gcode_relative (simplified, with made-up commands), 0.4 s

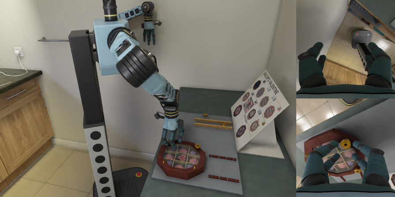R 239 -358 65, 5 -7 -100, 79 62 0, 33, tips 19 -25 131, 19 24 131, -19 24 131, -19 -23 131. L 322 359 376, 0 0 -100, 0 -100 0, 106, tips 19 61 131, 19 -61 131, -19 -61 131, -19 61 131. Base. Camera -32 -1072 662, 20 87 -44, 97 -24 -4

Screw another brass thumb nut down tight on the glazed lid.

T1 G91 G1 X-0.4 Y-0.5 Z-0.3 A0.0 B0.1 C-0.6 S14.6
T1 M100 (thumb) 0.0 8.9 0.0
T1 M100 (index) 0.0 -8.4 0.1
T1 M100 (middle) 0.0 -4.7 0.4
T1 M100 (ring) 0.0 4.9 0.3
T2 G91 G1 X0.0 Y0.0 Z0.0 A0.0 B0.0 C0.0 S106.0
